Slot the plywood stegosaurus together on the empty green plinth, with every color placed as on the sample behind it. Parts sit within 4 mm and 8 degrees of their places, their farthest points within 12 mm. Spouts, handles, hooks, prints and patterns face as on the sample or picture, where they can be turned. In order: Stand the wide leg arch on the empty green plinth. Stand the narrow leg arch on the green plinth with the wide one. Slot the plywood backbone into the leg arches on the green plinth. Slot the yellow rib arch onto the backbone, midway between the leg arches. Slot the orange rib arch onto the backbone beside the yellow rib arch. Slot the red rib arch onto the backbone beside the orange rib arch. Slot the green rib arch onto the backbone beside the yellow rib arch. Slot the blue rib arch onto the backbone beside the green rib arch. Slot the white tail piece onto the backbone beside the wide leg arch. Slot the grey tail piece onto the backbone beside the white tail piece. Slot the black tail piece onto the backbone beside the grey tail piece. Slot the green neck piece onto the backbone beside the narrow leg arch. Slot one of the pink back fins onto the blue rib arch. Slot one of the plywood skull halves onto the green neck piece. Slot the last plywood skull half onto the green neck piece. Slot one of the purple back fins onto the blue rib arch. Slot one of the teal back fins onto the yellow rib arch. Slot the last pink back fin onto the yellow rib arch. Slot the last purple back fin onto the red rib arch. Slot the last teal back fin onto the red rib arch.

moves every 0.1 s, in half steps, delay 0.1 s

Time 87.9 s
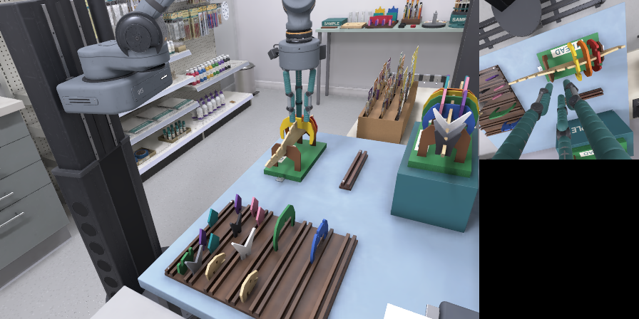C530 R532593458499600500504500600028e490478458

R479516418500464500500
R479518418500464500500
R479518418500462500500
R480516420498462501500
R480516420498464501500
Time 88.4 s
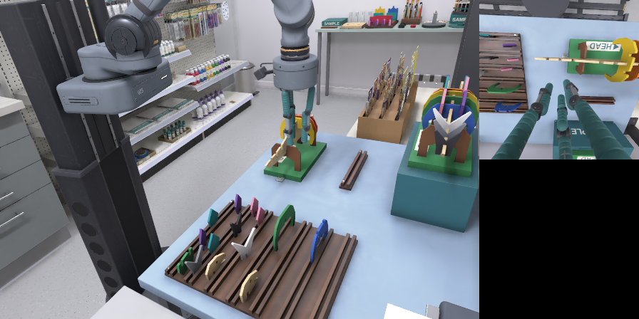C530 R526598435499600500469499595028e487480443

R480518420500464500500
R479516418500464500500
R478516419500462500500
R479516418500462500500
R479516418500464500500
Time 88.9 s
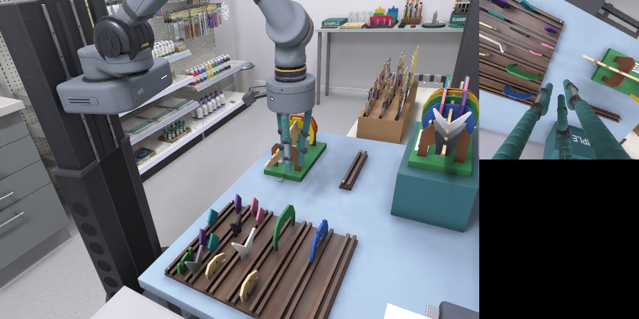C530 R520603413499600501438498578028e484485427

R479516418497464499500
R479516422497464499500
R483514432500468500500
R486510447500476500500
R493508464499484498500
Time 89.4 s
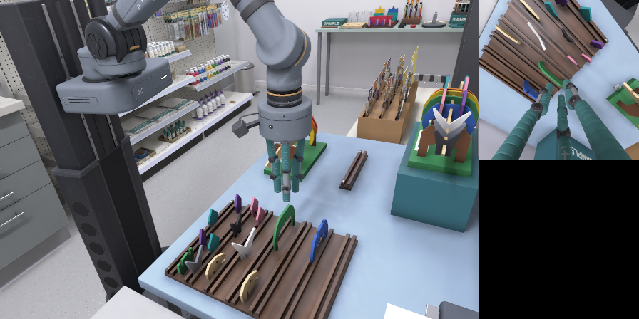C530 R514607394499600501417498556028e480490415

R496504478497490499500
R496502491
R499500498500498500500
hold
hold
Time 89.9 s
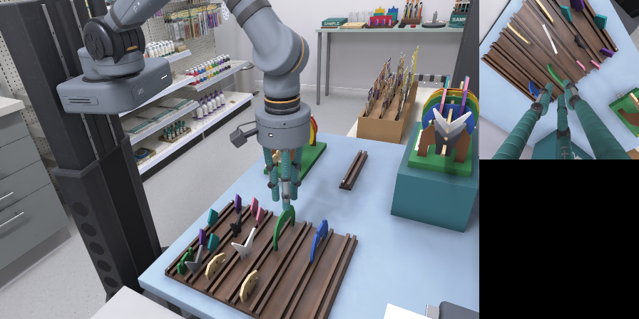C530 R514607390499600501414499552028e479491413

R500510500
R500520500
R501524502
R501522502
R500522500
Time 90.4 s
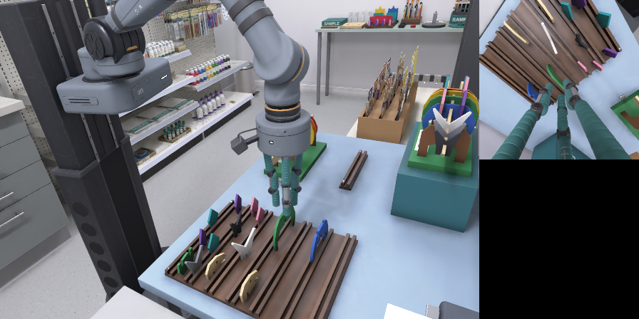C530 R514612391499600501414499552028e481494412

R500522500
R500518500
R502510499
R500504500
hold
